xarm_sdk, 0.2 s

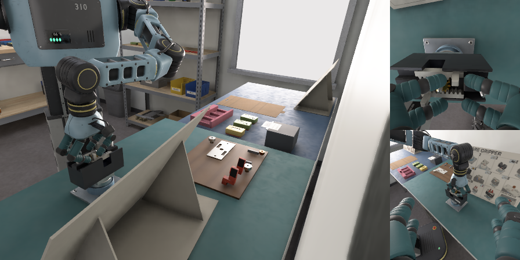R 325 -302 352, 30 83 -48, 93 -37 -6, 112, tips 19 -66 131, 19 66 131, -19 66 131, -19 -66 131. L 424 -58 107, -11 0 -99, 41 -91 -5, 20, tips 19 18 109, 19 -18 109, -19 -17 109, -19 17 109. Base. Camera 1032 -160 460, -74 52 -42, 56 83 4
right.set_servo_cartesian([325.1, -302.1, 351.6, -172.9, -61.3, 62.1])
right.set_gripper_position(850)
right.move_thumb(18.6, -65.8, 131.2)
right.move_index(18.6, 65.7, 131.2)
right.move_middle(-18.6, 65.7, 131.2)
right.move_ring(-18.6, -65.7, 131.2)
left.set_servo_cartesian([424.4, -57.8, 106.7, -177.3, 5.6, 24.4])
left.set_gripper_position(149)
left.move_thumb(18.6, 18.2, 109.2)
left.move_index(18.6, -17.5, 108.9)
left.move_middle(-18.6, -16.8, 108.7)
left.move_ring(-18.6, 16.6, 108.8)
base.move(0.0, 0.0, 0.0)

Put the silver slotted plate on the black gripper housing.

right.set_servo_cartesian([325.2, -302.2, 351.5, -172.8, -61.3, 62.0])
left.set_servo_cartesian([424.5, -57.1, 107.1, -177.3, 5.6, 24.4])
left.set_gripper_position(145)
left.move_thumb(18.6, 18.3, 109.3)
left.move_index(18.6, -18.3, 108.7)
left.move_middle(-18.6, -16.9, 108.4)
left.move_ring(-18.6, 16.7, 108.5)
